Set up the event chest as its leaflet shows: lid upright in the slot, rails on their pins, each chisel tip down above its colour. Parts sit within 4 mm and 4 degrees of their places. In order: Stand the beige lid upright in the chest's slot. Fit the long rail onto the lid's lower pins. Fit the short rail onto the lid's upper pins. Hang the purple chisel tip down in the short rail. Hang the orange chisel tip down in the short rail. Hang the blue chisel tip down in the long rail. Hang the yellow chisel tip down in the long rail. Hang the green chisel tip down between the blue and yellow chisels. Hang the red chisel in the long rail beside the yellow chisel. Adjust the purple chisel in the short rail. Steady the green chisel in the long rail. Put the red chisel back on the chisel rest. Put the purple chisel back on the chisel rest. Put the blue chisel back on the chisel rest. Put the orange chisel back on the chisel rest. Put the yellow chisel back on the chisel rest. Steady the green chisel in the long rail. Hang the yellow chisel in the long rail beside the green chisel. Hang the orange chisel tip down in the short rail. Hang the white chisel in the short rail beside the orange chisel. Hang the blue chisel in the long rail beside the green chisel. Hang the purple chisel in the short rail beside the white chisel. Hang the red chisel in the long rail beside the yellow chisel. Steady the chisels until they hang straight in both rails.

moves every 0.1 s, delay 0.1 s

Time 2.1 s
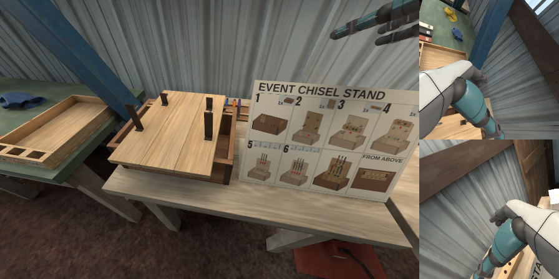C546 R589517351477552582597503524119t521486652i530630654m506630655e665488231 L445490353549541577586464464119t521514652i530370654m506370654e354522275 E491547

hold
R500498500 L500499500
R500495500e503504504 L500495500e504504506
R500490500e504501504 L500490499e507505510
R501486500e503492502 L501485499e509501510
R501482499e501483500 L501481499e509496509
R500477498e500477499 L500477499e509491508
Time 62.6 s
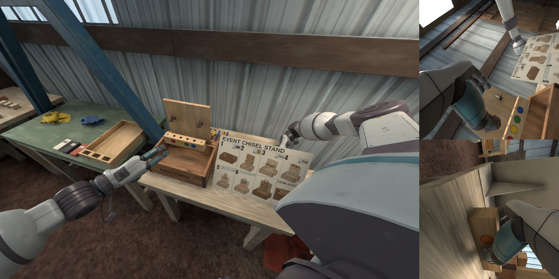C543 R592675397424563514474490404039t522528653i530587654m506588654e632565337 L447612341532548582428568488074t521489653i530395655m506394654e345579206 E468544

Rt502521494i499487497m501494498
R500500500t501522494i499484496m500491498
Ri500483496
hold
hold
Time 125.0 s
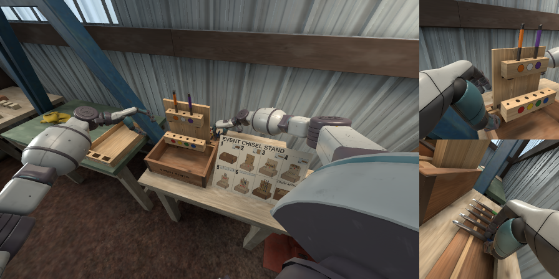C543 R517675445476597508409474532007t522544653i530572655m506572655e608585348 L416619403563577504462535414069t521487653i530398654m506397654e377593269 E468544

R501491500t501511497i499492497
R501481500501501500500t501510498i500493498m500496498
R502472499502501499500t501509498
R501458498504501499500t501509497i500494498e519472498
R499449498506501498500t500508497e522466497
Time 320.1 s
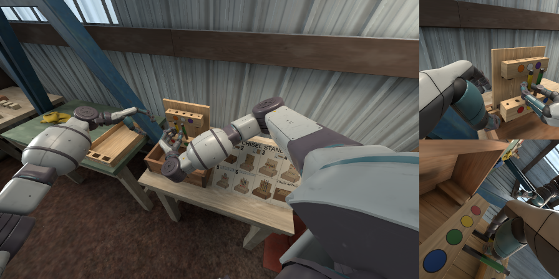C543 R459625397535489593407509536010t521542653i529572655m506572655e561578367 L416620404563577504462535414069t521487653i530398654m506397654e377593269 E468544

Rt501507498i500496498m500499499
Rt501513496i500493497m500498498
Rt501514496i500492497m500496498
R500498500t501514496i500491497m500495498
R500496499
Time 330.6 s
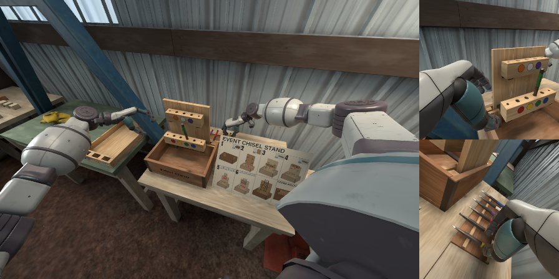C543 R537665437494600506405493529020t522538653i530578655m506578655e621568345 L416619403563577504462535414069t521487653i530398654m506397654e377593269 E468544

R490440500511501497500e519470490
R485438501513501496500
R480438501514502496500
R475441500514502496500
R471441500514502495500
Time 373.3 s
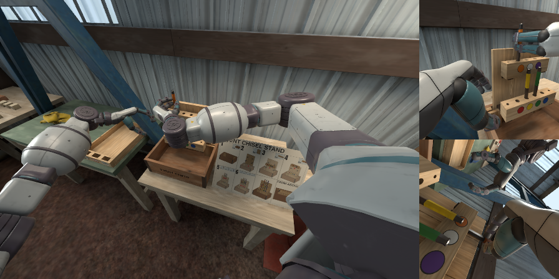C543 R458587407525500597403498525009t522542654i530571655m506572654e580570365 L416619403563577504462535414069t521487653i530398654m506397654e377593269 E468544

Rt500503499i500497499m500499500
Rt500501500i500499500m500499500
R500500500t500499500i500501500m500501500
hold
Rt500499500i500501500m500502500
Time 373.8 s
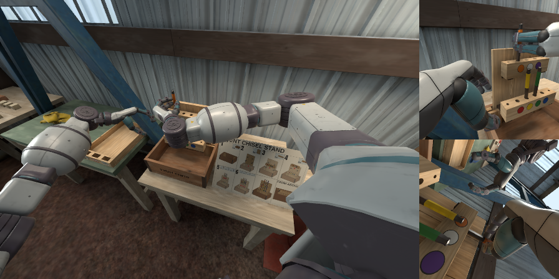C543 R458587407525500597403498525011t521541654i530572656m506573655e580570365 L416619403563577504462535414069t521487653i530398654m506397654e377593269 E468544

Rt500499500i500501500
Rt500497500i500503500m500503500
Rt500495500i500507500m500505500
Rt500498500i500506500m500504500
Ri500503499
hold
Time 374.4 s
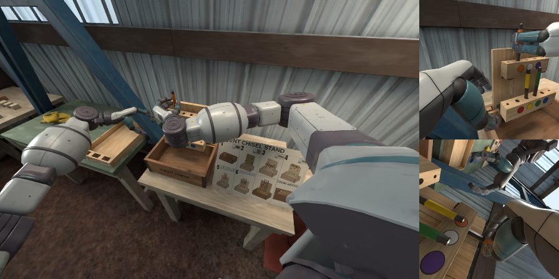C543 R458587407525500597403498525021t521537654i530578655m505578655e580570365 L416619403563577504462535414069t521487653i530398654m506397654e377593269 E468544

hold
hold
Rt500500499
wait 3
R502500499
R503500498
R503500498e503496501
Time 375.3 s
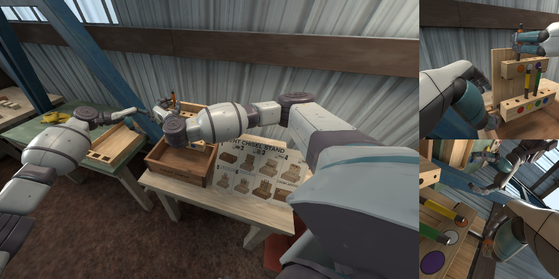C543 R458587407525500597403498525021t521537653i530578654m505578655e580570365 L416619403563577504462535414069t521487653i530398654m506397654e377593269 E468544

hold
hold
hold
hold
hold
hold
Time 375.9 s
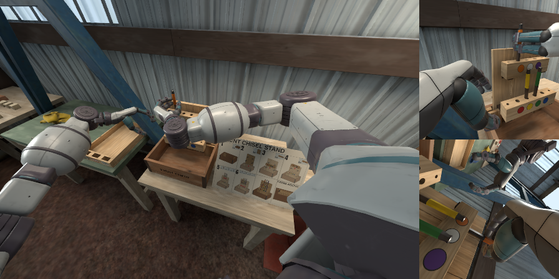C543 R459587406525500597403498525021t521537653i530578654m505578655e581569365 L416619403563577504462535414069t521487653i530398654m506397654e377593269 E468544

hold
R499500501
R498500501
R498500501
hold
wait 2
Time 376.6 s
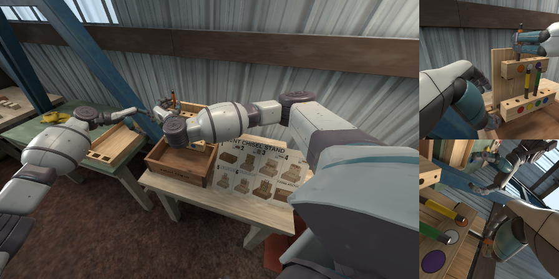C543 R458587406525500597403498525021t521537653i530578654m505578655e580569366 L416619403563577504462535414069t521487653i530398654m506397654e377593269 E468544

R502500499
R504500498
hold
hold
hold
hold
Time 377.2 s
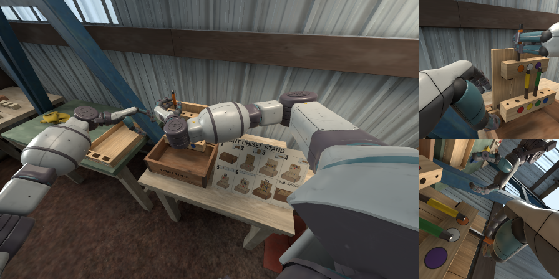C543 R459587406525500597403498525021t521537653i530578654m505578655e581569365 L416619403563577504462535414069t521487653i530398654m506397654e377593269 E468544

hold
hold
R499500500
hold
hold
hold
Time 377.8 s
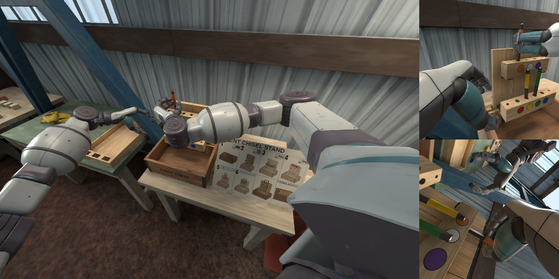C543 R459587406525500597403498525021t521537653i530578654m505578655e581570365 L416619403563577504462535414069t521487653i530398654m506397654e377593269 E468544

R499500501
R498500501
R498500501
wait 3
R500500498
R499500494
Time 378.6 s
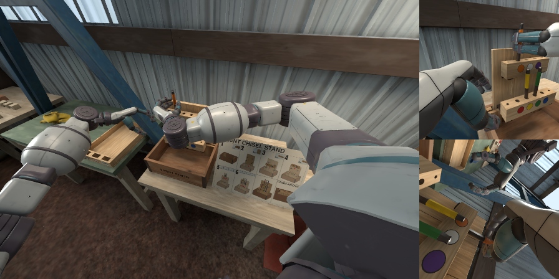C543 R458587406525500597403498525021t521537653i530578654m505578655e580570365 L416619403563577504462535414069t521487653i530398654m506397654e377593269 E468544

R497501488
R495503482
R493508476499502499500
R491514472499505499500t500501500i500499500m500498500e471514503
R489522472499509498500m500499500e460519502
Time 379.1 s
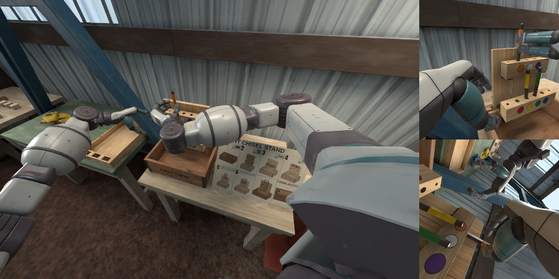C543 R457588399526500597403499526021t521537653i530578654m505578655e576572366 L416619403563577504462535414069t521487653i530398654m506397654e377593269 E468544

R489528476500513497500t500502500i500498500e454524500
R491531483500515496500i500499500e454526497
R495533490499515496500t500502500i500499500m500498500e459525495
R498530498499514497500t500500501m500499500e469521494
R500524502499511498500e478515494
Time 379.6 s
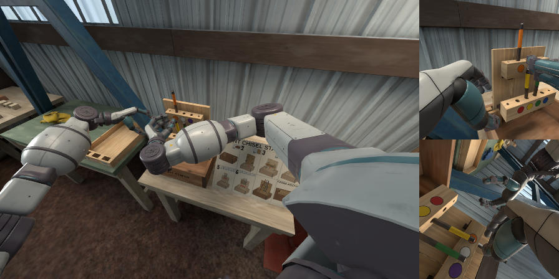C543 R453602389545499589411504545017t521539653i530576654m505577655e557583365 L416619403563577504462535414069t521487653i530398654m506397654e377593269 E468544

R501517503500507498500
R501513502499504499500
R501507501t500500499i500501500
R500501501500501500500
hold
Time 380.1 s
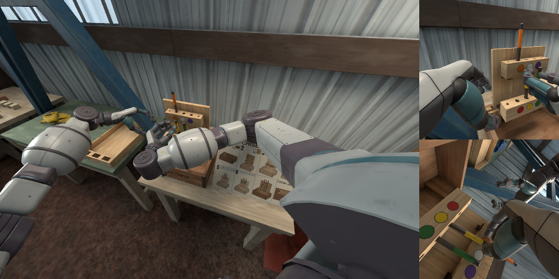C543 R454610390555499583417507555017t521539654i530576654m506576655e550589364 L416619403563577504462535414069t521487653i530398654m506397654e377593269 E468544

hold
R502500506
R503500511
R504500514
R504501512
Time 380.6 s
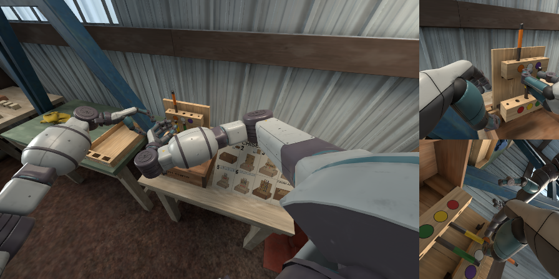C543 R454610392556498583417507556017t521539653i530577654m506576655e551588364 L416619403563577504462535414069t521487653i530398654m506397654e377593269 E468544

R503500510
R502500506
R500500503
hold
R500500500
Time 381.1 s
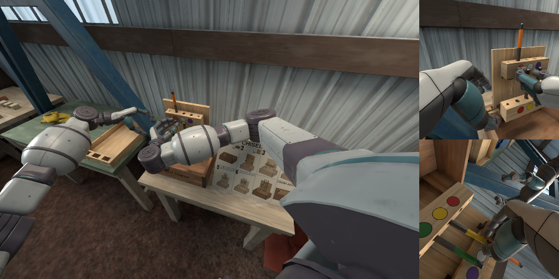C543 R456610396556498583417507556017t521539653i530577654m506576655e553588364 L416619403563577504462535414069t521487653i530398654m506397654e377593269 E468544

hold
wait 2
R507500497
R513500494
hold
R502500497
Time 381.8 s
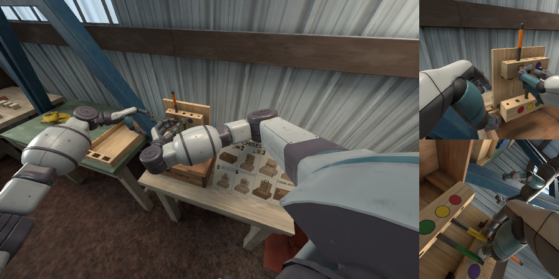C543 R458610395555499583417507555017t521539653i530577654m506576655e556588364 L416619403563577504462535414069t521487653i530398654m506397654e377593269 E468544

R493500493e490500501
R489501486e484502500
R491500488
R496500495
hold
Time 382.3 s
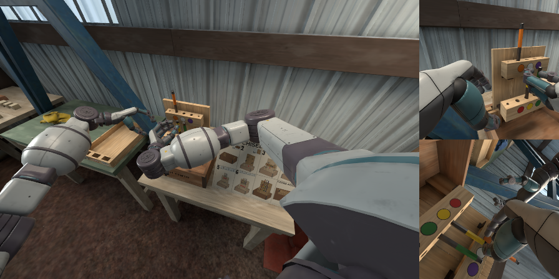C543 R456610390555498583417507555017t521539653i530577654m506576655e552588364 L416619403563577504462535414069t521487653i530398654m506397654e377593269 E468544

hold
hold
hold
R496500502
R494499504
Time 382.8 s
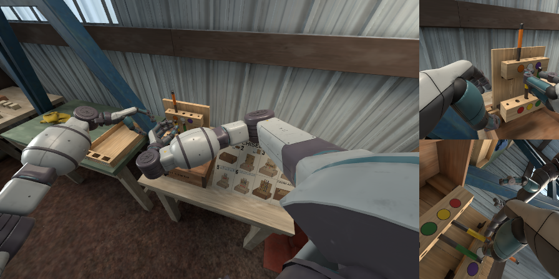C543 R456610390555498583417507555017t521539653i530577654m506576655e552588364 L416619403563577504462535414069t521487653i530398654m506397654e377593269 E468544

R496499508
R500500511
R503500511
R503500509
R502499505
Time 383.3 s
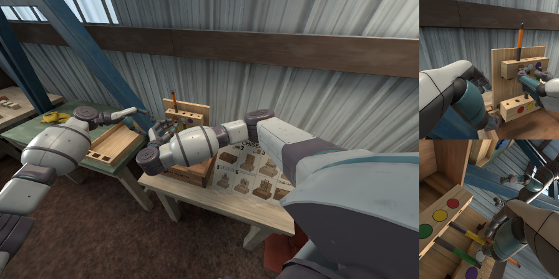C543 R455610394556498583417507556017t521539653i530577654m506576655e552588364 L416619403563577504462535414069t521487653i530398654m506397654e377593269 E468544

R501500502
hold
hold
R507500497
R514500494
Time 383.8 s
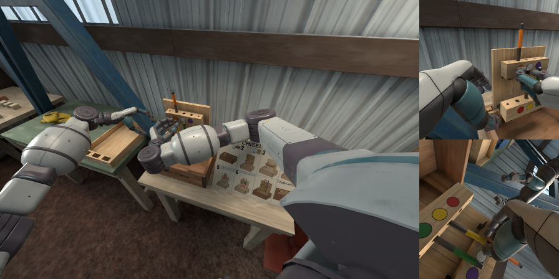C543 R456610396555498583417507555017t521539653i530577655m506576655e553588364 L416619403563577504462535414069t521487653i530398654m506397654e377593269 E468544

R512500495
hold
hold
hold
R497500500
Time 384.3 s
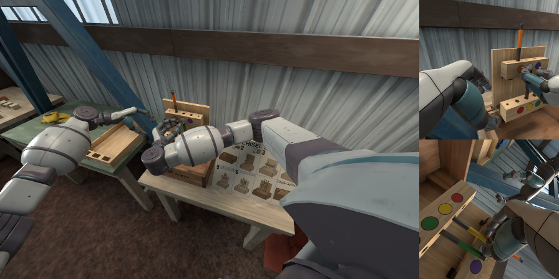C543 R459610394555499583417507555017t521539653i530577654m506576655e556588364 L416619403563577504462535414069t521487653i530398654m506397654e377593269 E468544

R495500498
R491500491e488500501
R489500485
R491500487
hold
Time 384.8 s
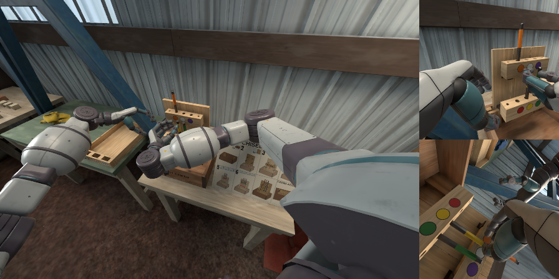C543 R455610390555499583417507555017t521539653i530577654m506576655e552588364 L416619403563577504462535414069t521487653i530398654m506397654e377593269 E468544

hold
hold
hold
hold
R506500498500498500500
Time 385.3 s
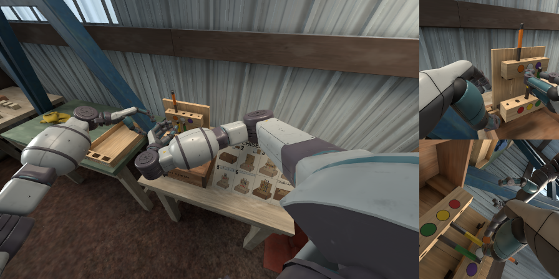C543 R455610390555498583417507555017t521539653i530577654m506576655e551588364 L416619403563577504462535414069t521487653i530398654m506397654e377593269 E468544

R513499495500495501500
R524499492501492502500
R529499490501490502500
R529499492501491501500e542489499
R523499496501493501500
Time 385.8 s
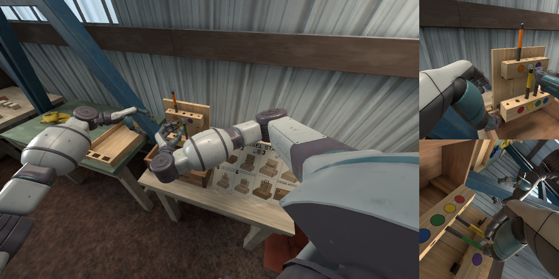C543 R464610386545499589411504545017t521539653i530577654m506576655e563587363 L416619403563577504462535414069t521487653i530398654m506397654e377593269 E468544

R514499500501496500500
R507501502500498500500
hold
R501500501
hold
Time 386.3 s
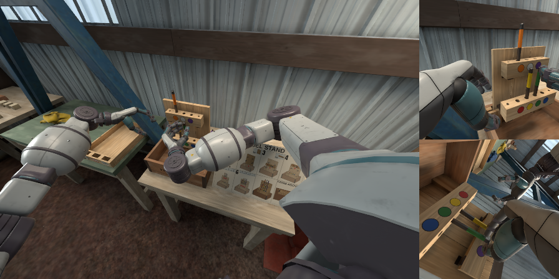C543 R469610386540499592408504540017t521539653i530577654m506576655e575584363 L416619403563577504462535414069t521487653i530398654m506397654e377593269 E468544

hold
R504500505
R507500509
R507500508
hold
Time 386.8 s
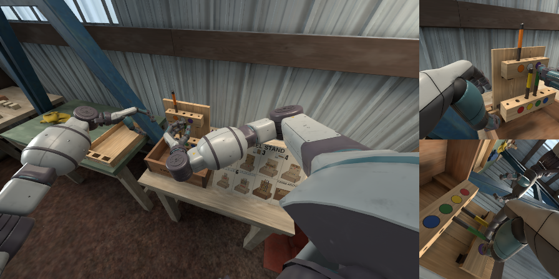C543 R471609388540499591409504540017t521539653i530577654m506576655e577583362 L416619403563577504462535414069t521487653i530398654m506397654e377593269 E468544

hold
hold
R497500497
R496500494
R493500487
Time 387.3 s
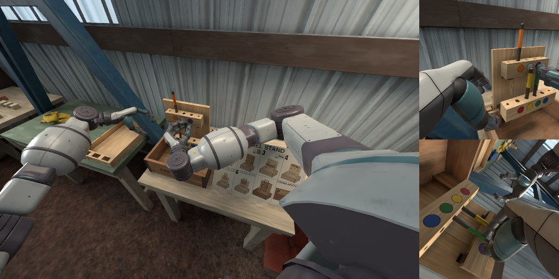C543 R471610388540499592409504540017t521539653i530577655m506576655e577583362 L416619403563577504462535414069t521487653i530398654m506397654e377593269 E468544

R492500482e486504501
R494500486e489502501
hold
R500502499
hold
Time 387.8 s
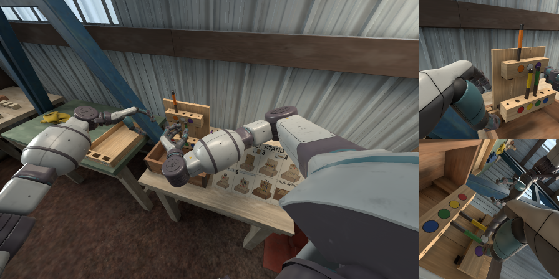C543 R469610383540499592409504540017t521539653i530577655m506576655e573585363 L416620403563577504462535414069t521487653i530398654m506397654e377593269 E468544

R500499501500499500500m500501500
R499493501499498501500
R498484502498497502500
R497471504496494504500
R496460507495491506500e521474504
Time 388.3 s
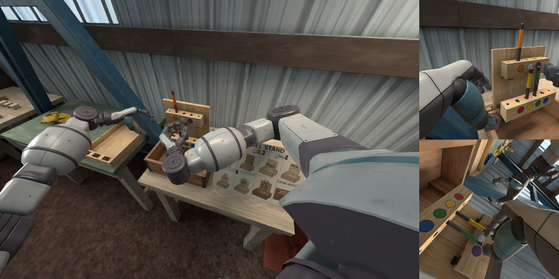C543 R468606383537501593407503537018t521539653i530577655m505577655e574583363 L416619403563577504462535414069t521487653i530398654m506397654e377593269 E468544

R495448510493488508500e529465504
R494442512492486509500e534461501
R494439516490485510500e540460497
R494440521489484511500e542460493
R496446527487484512500e544464489
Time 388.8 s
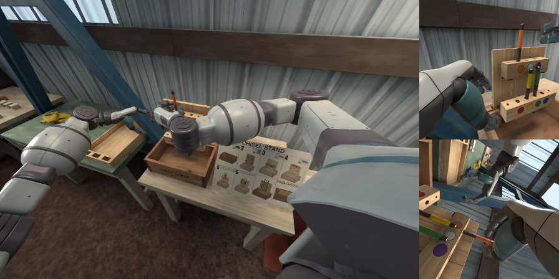C543 R464580390515518597402492517018t521539653i530577655m505577655e588567364 L416619403563577504462535414069t521487653i530398654m506397654e377593269 E468544

R498453533486485513500e543469486
R501464540483486513500e540474484
R504477546481487512500e535480484
R508493551479490511500e529486486
R513506553477492510500
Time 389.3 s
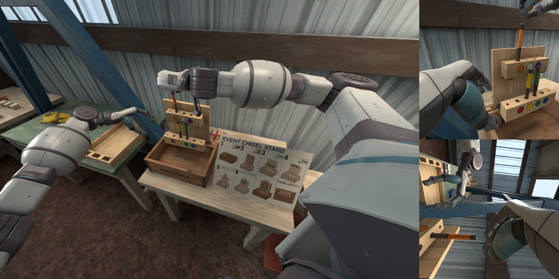C543 R462562407486545588404473499018t521539653i530577655m505577655e607552357 L416619403563577504462535414069t521487653i530398654m506397654e377593269 E468544

R518519552477494509500
R523529549478496507500
R526538544480498505500
R528540540482499504500
R528543535483500502500
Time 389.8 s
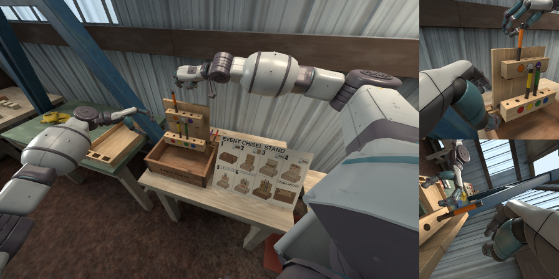C543 R472576430473571565408461504018t521539653i530577655m505577655e615548353 L416619403563577504462535414069t521487653i530398654m506397654e377593269 E468544

R528546532484500501500
R526549528485500501500
R526551527486501501500
R523553524487501500500e493514503
R520554522487501500500e490518505
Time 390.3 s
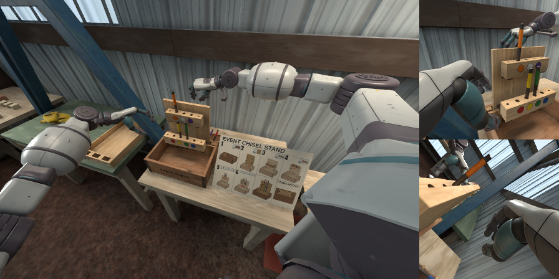C543 R486601444471585544409461515018t521539653i530577655m505577655e616550352 L416619403563577504462535414069t521487653i530398654m506397654e377593269 E468544

R517556519487501499500e486522506
R514560517488501499500e483526507
R509558515489501499500e480526507
R506560513489501499500e476527508
R503561510489501498500e472529509
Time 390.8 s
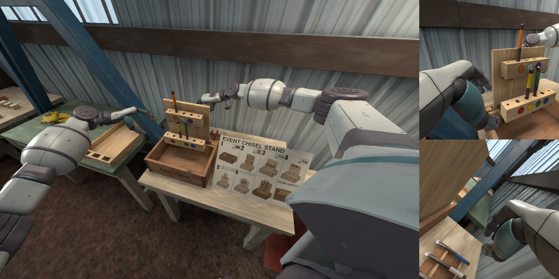C543 R493633453473593523409467525018t521539653i530577655m505577655e606565356 L416619403563577504462535414069t521487653i530398654m506397654e377593269 E468544

R501560509489501498500e470529508
R498557507491501498500e469528507
R497554505493501498500e470527505
R496544504496501498500e474523503
R496534503498501499500e480518502
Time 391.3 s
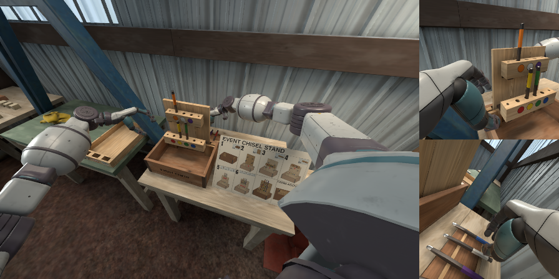C543 R493659456475596509408473530018t521539653i530577655m505577655e593577359 L416619403563577504462535414069t521487653i530398654m506397654e377593269 E468544

R498524501
R499515500500500500500
R499506500
hold
hold
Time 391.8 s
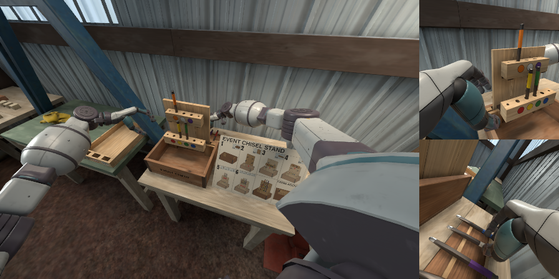C543 R492668456475597508408474531018t521539653i530577655m505577655e587583359 L416619403563577504462535414069t521487653i530398654m506397654e377593269 E468544

hold
R500502499
R499505497
R498509495
R497510496500499499500
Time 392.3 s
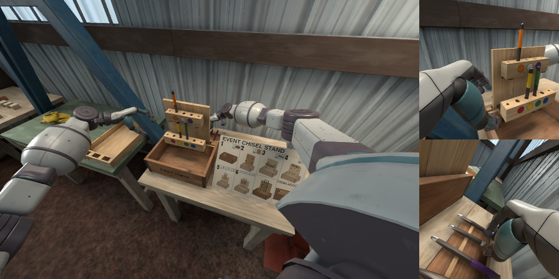C543 R492670455475597508408474531018t521539653i530577655m505577655e587584359 L416619403563577504462535414069t521487653i530398654m506397654e377593269 E468544

R497511498
R497510499
R498509499
R499506500
hold
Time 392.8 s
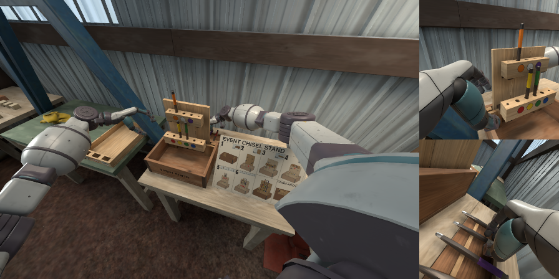C543 R491675454476597508408475530018t521539653i530577655m505577655e585587359 L416619403563577504462535414069t521487653i530398654m506397654e377593269 E468544

hold
hold
Rt500502500i500497500m500496500
Rt500504500i500495500m500494500
Rm500494500
Rt500503501i500495500m500499500
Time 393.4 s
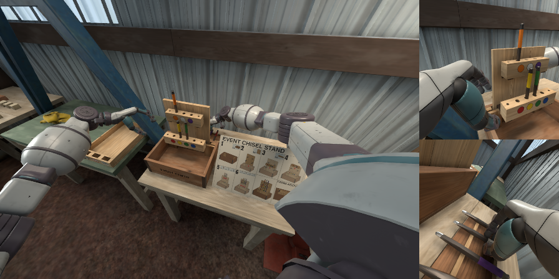C543 R491675454476597508408475530012t522541653i530574655m505573655e584587359 L416619403563577504462535414069t521487653i530398654m506397654e377593269 E468544

Rt500498500i500495500
Rt500502499i500498499m500497499
Rt501509497i499495498m501495498
Rt501516496i499493497m501494498
Rt502517495i499491497
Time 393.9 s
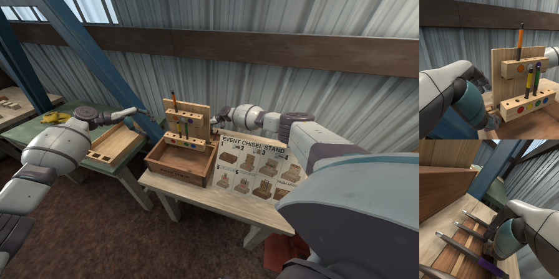C543 R491675454476597508408475530009t522542653i530571654m506571654e584587359 L416619403563577504462535414069t521487653i530398654m506397654e377593269 E468544

Rm500494497
Ri500490496m500493497
Rt501515495
hold
R500498500t501512496i500492497m500495498
R500495500t501510497i500493498
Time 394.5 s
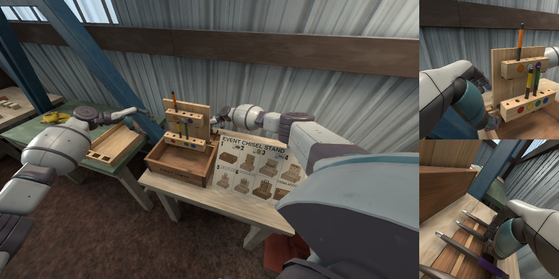C543 R491675454476597508408475530007t522543653i530571654m506571654e584587359 L416619403563577504462535414069t521487653i530398654m506397654e377593269 E468544

R501487500t500509497i500494498m500496498
R502477500501500500500t500508498m500496499e512484502
R503464499503499500500i499495498e519476502
R503454497504499499500t500508498e524470501
R503445496506499498500t500508498i500496499m501497499e527466500
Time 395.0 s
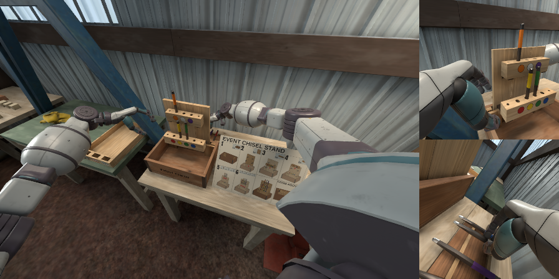C543 R491666454476597510408474529008t522542653i530571654m505571655e589581359 L416619403563577504462535414069t521487653i530398654m506397654e377593269 E468544

R503440496508498498500t500507498e528464499
R503437495509498498500e527463497
R502437494509498498500e525464496
R500434494510499497500i500497499m500497498e523464495
R500437493510499497500e521467494
